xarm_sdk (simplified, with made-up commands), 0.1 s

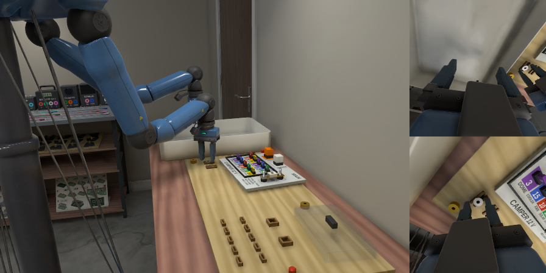R 521 -157 41, 0 0 -100, 48 -87 0, 34. L 616 20 133, 0 0 -100, -34 -94 0, 94. Base. Camera -293 -1116 497, 62 74 -28, 76 -65 -4
right.set_servo_cartesian([520.6, -156.8, 40.8, 180.0, 0.3, 29.0])
right.set_gripper_position(311)
left.set_servo_cartesian([615.6, 20.2, 133.2, -179.8, 0.0, -19.7])
left.set_gripper_position(850)
base.move(0.0, 0.0, 0.0)

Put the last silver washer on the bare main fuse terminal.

right.set_servo_cartesian([523.1, -157.0, 38.5, 180.0, 0.3, 29.0])
left.set_servo_cartesian([615.6, 20.2, 133.3, -179.8, 0.0, -19.8])
base.move(0.1, -0.1, 0.0)
